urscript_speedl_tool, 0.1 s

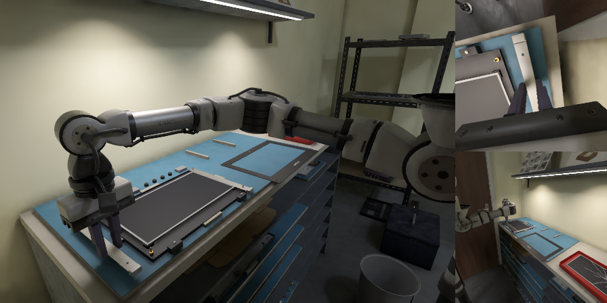R -231 335 381, 2 100 -2, -61 0 -79, 19. Base. Camera 376, -1 36 93, 100 2 0

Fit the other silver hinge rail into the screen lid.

speedl(in_tool([-0.001, -0.144, -0.045, -0.02, -0.14, 0.00]), a=5)
rq_move(226)
set_base([0.000, 0.000, 0.00])
